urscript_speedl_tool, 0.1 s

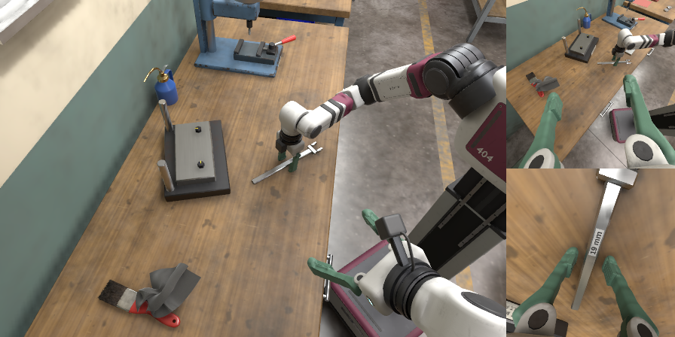R 111 884 692, 0 100 0, 56 0 -83, 42. L 139 487 222, -38 59 72, 77 -23 59, 100. Camera 900, 0 80 60, 100 0 0

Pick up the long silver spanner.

speedl(in_tool([0.000, 0.000, 0.000, 0.00, 0.00, 0.00]), a=5) # right
rq_move(173) # right
speedl(in_tool([0.000, 0.000, 0.000, 0.00, 0.00, 0.00]), a=5) # left
rq_move(0) # left
